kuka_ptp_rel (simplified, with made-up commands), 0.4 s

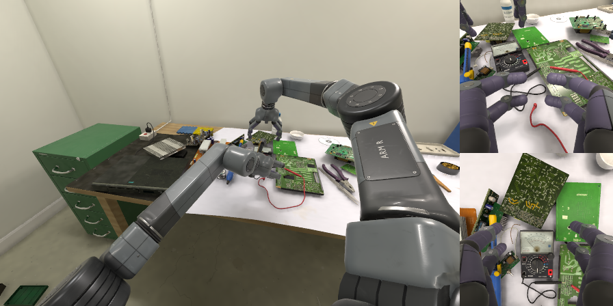R joints -52 127 28 46 -61 68 -65, 739 -672 111, 24 -22 -95, -69 -73 -1, 125, tips 22 -72 176, 22 72 176, -22 72 176, -22 -72 176. L joints 63 -19 -65 61 -129 46 -91, 551 -524 77, 30 -79 -53, -94 -34 -1, 31, tips 22 25 156, 22 -25 156, -22 -25 156, -22 25 156. Torso joints 379. Camera 126 -50 504, 72 -47 -51, -55 -84 0

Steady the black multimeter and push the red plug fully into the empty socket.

R: PTP_REL {A1 -1.61, A2 0.51, A3 0.22, A4 -1.20, A5 0.94, A6 0.19, A7 0.11}
R: GRIP(124.9)
L: PTP_REL {A1 2.24, A2 -1.35, A3 -2.90, A4 -4.07, A5 3.23, A6 -3.11, A7 -0.16}
L: GRIP(30.5)
